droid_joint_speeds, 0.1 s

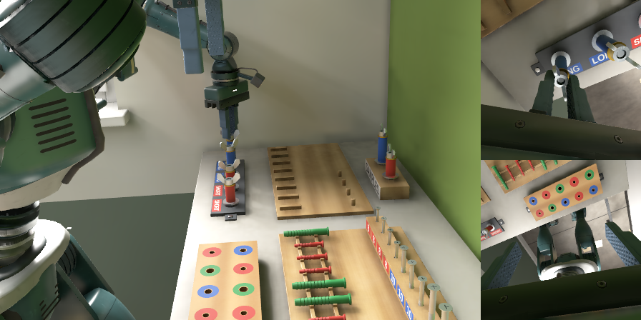R joints 113 20 -68 97 -62 115 -92, 349 -50 1229, 0 0 -100, 0 -100 0, 110. L joints 40 117 -62 120 101 -65 156, 247 503 945, 0 -1 -100, -49 -87 1, 17. Torso joints 401. Base. Camera 512 -681 1333, -19 92 -36, 98 18 -7

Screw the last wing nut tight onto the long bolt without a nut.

[0.00, 0.00, 0.00, 0.00, 0.00, 0.00, 0.00, 0.00, 0.06, -0.05, -0.02, -0.02, -0.02, -0.09, -2.07, 0.89, 0.000, 0.000, 0.000, 0.00]
